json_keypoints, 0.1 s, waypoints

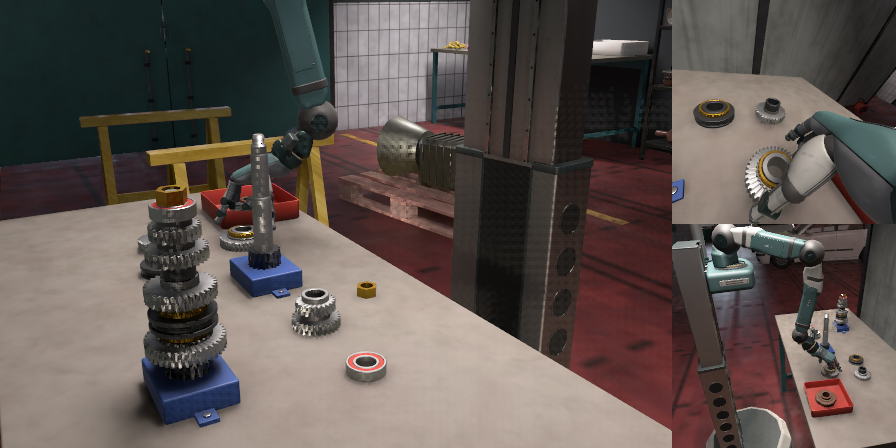R 459 -183 825, 35 22 -91, 53 -85 0, 70, tips 15 -12 123, 16 102 125, 6 44 74. Base. Camera 983 873 1201, -54 -78 -31, -82 58 -2
{"arm": {"points": [416.9, -209.9, 934.4, 435.0, -145.2, 825.2, 483.1, -221.5, 825.2], "thumb": [15.1, -12.0, 122.7], "index": [15.8, 102.4, 124.9], "middle": [5.8, 43.9, 74.5]}, "base": [0.0, 0.0, 0.000]}

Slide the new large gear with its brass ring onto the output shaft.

{"arm": {"points": [416.8, -210.3, 914.6, 433.9, -145.8, 805.1, 482.7, -221.8, 805.2], "thumb": [15.0, -12.2, 122.9], "index": [15.7, 105.6, 123.6], "middle": [5.8, 43.9, 74.3]}, "base": [-0.1, 0.0, -0.001]}
